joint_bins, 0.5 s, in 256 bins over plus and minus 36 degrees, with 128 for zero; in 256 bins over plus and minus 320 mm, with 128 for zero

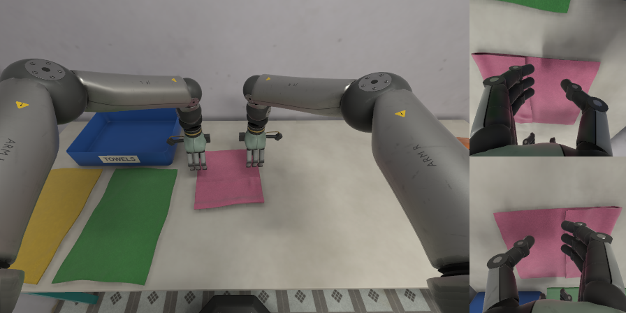R joints 97 5 -118 59 -68 20 -38, 644 -72 86, 0 1 -100, -100 -7 0, 44, tips 0 -31 145, 23 30 147, 0 30 147, -23 30 147. L joints 101 15 -125 71 -63 21 -28, 630 139 86, -1 -1 -100, 100 7 -1, 44, tips 0 31 145, 23 -30 147, 0 -30 147, -23 -30 147. Torso joints 739. Base. Head 0 48. Camera 135 1 664, 67 0 -75, 0 -100 0

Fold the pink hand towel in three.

131 121 125 113 124 138 120 118 128 126 128 128 131 128 128 130 128 128 130 128 132 123 127 117 124 137 122 117 128 130 128 128 125 128 128 125 128 128 125 128 128 128 128 128 128 128
